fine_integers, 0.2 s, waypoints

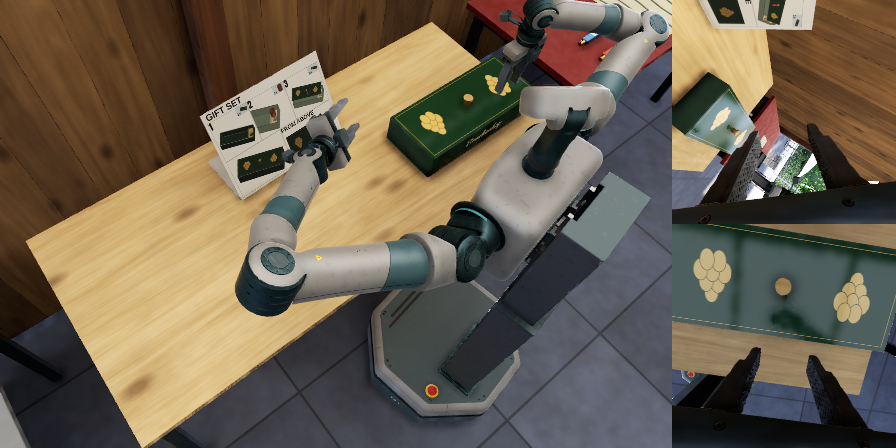R 315 -427 269, 1 0 -100, -16 -99 0, 60. L 502 93 401, 33 -88 -33, 65 -4 76, 60. Base. Camera -52 804 1435, 31 -39 -87, -74 -68 4
31461,-42691,26912,-31271,2548,-94,5981,50234,9275,40131,16804,9173,-1879,6011,0,0,0

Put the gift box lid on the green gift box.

done
